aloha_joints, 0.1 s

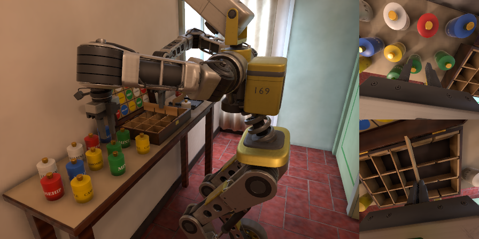R joints 107 23 -105 112 -81 76 -93, 370 -41 97, 5 0 -100, -1 -100 0, 3. L joints 120 59 -124 112 -79 77 -134, 406 277 96, 0 0 -100, -1 -100 0, 34. Torso joints 319. Base. Camera -134 808 436, 41 -83 -39, -90 -43 -3
[2.090, 1.036, -2.171, 1.956, -1.383, 1.344, -2.331, 0.31, 1.868, 0.395, -1.840, 1.956, -1.415, 1.334, -1.619, 0.03, 0.319, 0.000, 0.000, 0.000]

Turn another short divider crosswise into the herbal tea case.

[2.090, 1.036, -2.171, 1.956, -1.383, 1.344, -2.330, 0.31, 1.866, 0.396, -1.842, 1.964, -1.419, 1.330, -1.610, 0.00, 0.319, 0.000, 0.000, 0.000]
